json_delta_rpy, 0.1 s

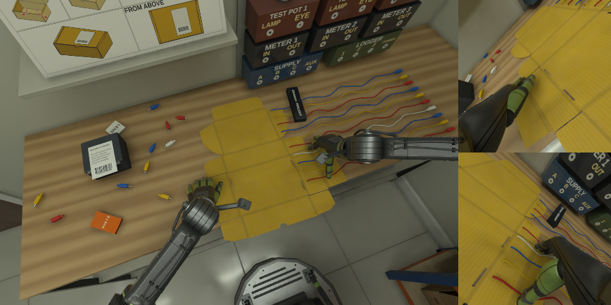R 499 -210 825, -19 1 -98, 98 -8 -19, 96, tips 15 -12 123, 21 106 124, 3 107 125, -13 107 122, -28 104 102. L 470 177 815, -23 3 -97, -96 14 23, 29, tips 56 -104 74, 27 -143 97, 5 -152 103, -18 -145 97, -40 -124 84. Base. Camera 309 168 1539, 41 -13 -90, -34 -94 -1

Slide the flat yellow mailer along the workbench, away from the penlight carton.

{"right": {"position": {"x": -5.2, "y": 0.3, "z": -0.1}, "rotation": {"roll": -0.1, "pitch": -0.2, "yaw": 0.8}, "middle": {"middle_x": 1.1, "middle_y": 0.5, "middle_z": 0.0}}, "left": {"position": {"x": -9.5, "y": -0.6, "z": -0.1}, "rotation": {"roll": 0.1, "pitch": 0.1, "yaw": 0.6}, "grip": 0.28}}
